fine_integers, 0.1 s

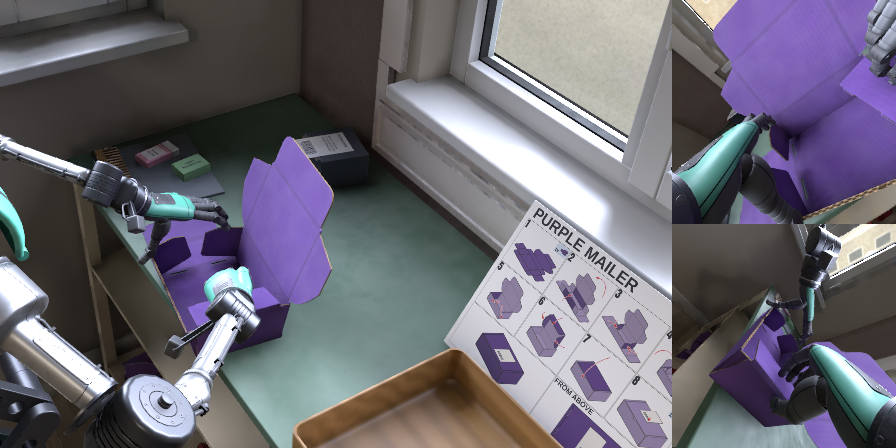R 462 -89 83, 43 21 -88, 7 96 26, 32, tips 16 26 125, 21 72 125, 4 73 126, -12 68 121, -27 69 109. L 471 123 68, 15 -2 -99, -98 8 -15, 96, tips 15 37 106, 21 -130 107, 4 -130 108, -13 -131 105, -31 -125 83. Base. Camera -32 -1057 1141, 45 64 -62, 83 -55 5
46184,-8920,8340,1702,26776,3331,3170,1556,2579,12482,2120,7233,12548,416,7264,12555,-1219,6760,12123,-2730,6936,10903,47100,12297,6802,-20565,22316,-1784,9600,1465,3682,10602,2131,-12970,10708,414,-13007,10837,-1251,-13093,10465,-3100,-12520,8316,0,0,0

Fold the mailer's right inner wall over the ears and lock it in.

46284,-8876,8211,1694,26799,3319,3019,1540,2683,12464,2153,7104,12533,420,7209,12507,-1223,6801,12127,-2737,6999,10901,47248,12363,5876,-20527,22235,-1853,9600,1541,3593,10616,2121,-12944,10723,368,-13088,10836,-1244,-13110,10454,-3110,-12551,8319,5,1,-1
